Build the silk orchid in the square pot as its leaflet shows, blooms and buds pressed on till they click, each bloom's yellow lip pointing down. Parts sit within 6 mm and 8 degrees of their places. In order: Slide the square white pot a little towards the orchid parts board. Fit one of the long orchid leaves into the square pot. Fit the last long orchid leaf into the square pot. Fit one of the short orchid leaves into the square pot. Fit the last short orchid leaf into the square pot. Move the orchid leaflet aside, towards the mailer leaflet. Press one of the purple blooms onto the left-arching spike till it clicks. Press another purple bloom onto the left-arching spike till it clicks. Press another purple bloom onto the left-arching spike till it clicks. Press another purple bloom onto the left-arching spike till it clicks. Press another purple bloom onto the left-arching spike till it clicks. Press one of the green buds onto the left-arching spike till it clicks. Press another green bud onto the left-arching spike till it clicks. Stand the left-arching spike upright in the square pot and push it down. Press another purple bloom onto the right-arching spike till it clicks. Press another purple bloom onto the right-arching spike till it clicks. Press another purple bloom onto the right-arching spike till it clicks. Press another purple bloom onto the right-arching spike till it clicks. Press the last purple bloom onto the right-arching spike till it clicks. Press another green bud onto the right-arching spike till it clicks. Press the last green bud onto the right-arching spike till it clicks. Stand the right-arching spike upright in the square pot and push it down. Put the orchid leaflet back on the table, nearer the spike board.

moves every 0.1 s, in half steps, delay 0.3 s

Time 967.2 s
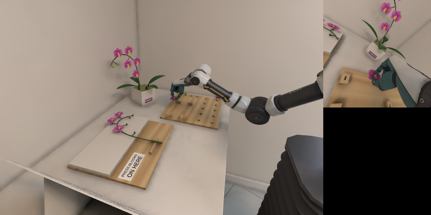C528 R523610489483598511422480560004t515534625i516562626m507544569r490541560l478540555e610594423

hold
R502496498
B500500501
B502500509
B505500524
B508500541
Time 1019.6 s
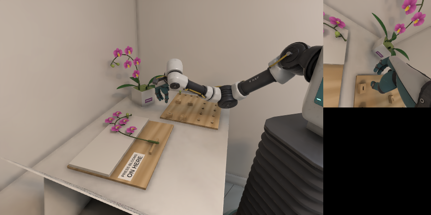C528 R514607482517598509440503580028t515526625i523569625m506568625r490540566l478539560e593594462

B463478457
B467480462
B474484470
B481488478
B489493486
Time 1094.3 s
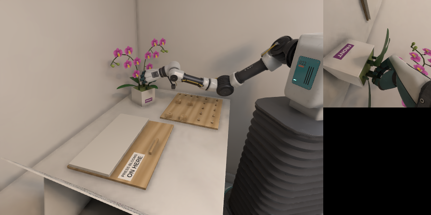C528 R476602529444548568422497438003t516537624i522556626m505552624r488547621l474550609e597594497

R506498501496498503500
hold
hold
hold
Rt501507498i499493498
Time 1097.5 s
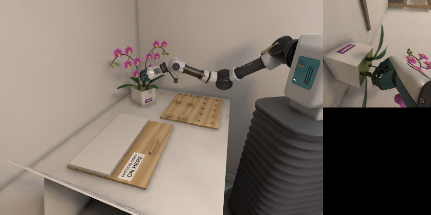C528 R476599530433553553438500421005t515537625i521556626m504559625r488559622l472561609e598588507

Rt500507498
Rt500506497
Rt500505498i500495498
Rt500504498i500494498
hold
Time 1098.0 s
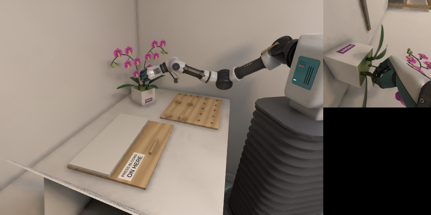C528 R476599530433553553438500421002t515540624i521556626m504559625r488559622l472561609e598588507

hold
R504500497
R504508497
R504516497
R504520497
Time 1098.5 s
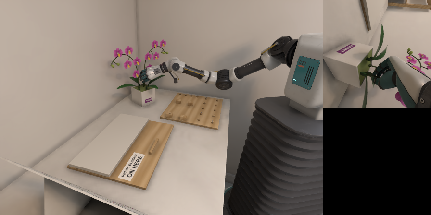C528 R476599530433553553438500421003t514539624i522555626m504559625r488559622l472561609e598588507

R504520497498500499500t500501500i499499499
R505518498
R505512498t501502500i499498499
R504504497t502505500i500497500
Rt503506499i500495499
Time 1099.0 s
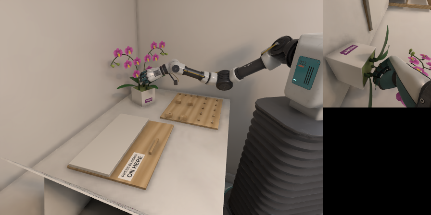C528 R476603530433553552438500421004t513538624i521555625m504559625r488559622l472561609e599589506

Rt503508499i501495499
hold
hold
R503498499t500500499i499500500
R504492497i499500500
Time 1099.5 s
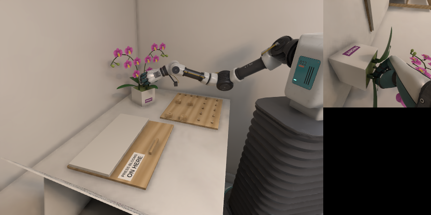C528 R476604529433553552438500421003t514538625i521555626m504559625r488559622l472561609e599589506

R511484492t500498500i500502500m500502500r500502500l500502500
R518474486t500496500i500504500m500505500r500505500l500505500
R531466477t500492500i500507500m500506500r500506500l500506500
R538464472t501495499m500501500r500502500l500501500
R539468470
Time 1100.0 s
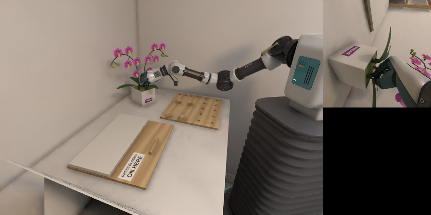C528 R478603528433553552438500421008t514536625i521557626m504561625r488561622l472563609e600590507

R532472475t501501499i500501499
R523478480r500499500
R518482486
R511490492
hold
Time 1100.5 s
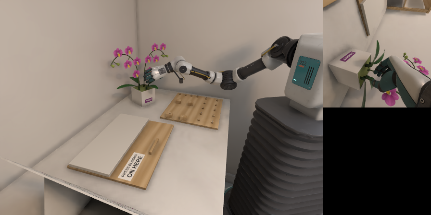C528 R485596522433553552438500421015t515532624i521562625m504562625r488563622l472564609e607590512

hold
R514482489t500493500i500507500m500507500r500507500l500507500
R526466479t500481500i500518500m500515500r500517500l499516500
R536454471m500516500l500515500
R538452472m500512500r500511500l501511500
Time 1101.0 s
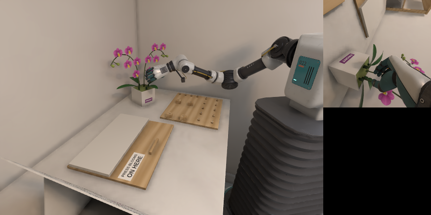C528 R487595521434554552438500421017t515531624i521564625m504563625r488564622l472565609e609590513

R532460475l501505500
R522468482
R511482490
hold
hold
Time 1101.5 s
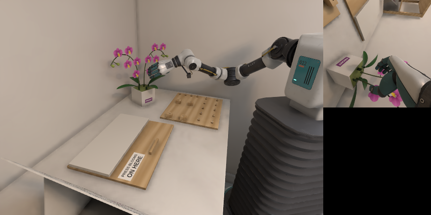C528 R494585515433553552438500421052t514513624i521580625m504580625r488580622l473583609e613586519

hold
Ri500502501
Rt500494502i501508502m500504501r500494498l500499500
Rt500485501i502515501m500513501r500477488l502483498
Rt501479500i503521499m501520501r501464469l505463484
Rt501482497i502514498m502521499r503468455l506460462
Ri501509498r502484459l504476456
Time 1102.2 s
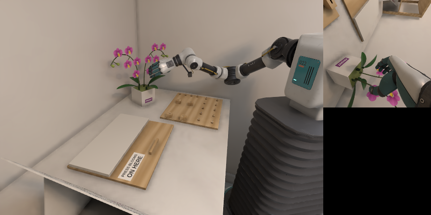C528 R495585515434553552438500421073t514502626i522592627m504589626r488564614l474571609e614586519

Rt500496499r500497476l501494469
Rr500501491
Rr500500498
R504492497l500500498
R504482497e502488501
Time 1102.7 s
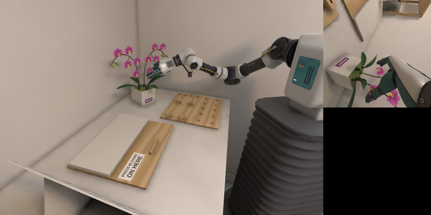C528 R495585515433553552438500421096t515488623i524605625m506606625r489540567l478539562e614586519

R503468499e502474496
R501452498501500503500e502462492
R504442497e501454494
R504438497e498452495
R501440498e495452496
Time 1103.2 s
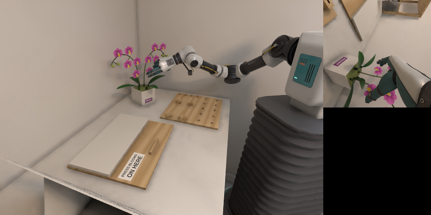C528 R495579515433553552438500421096t515488623i524605624m506606625r490540566l478539560e613582519

R501452498e499456493
R501456498e501456494
R501454498e503454495
R502448496e500452496
R504452497e502454496
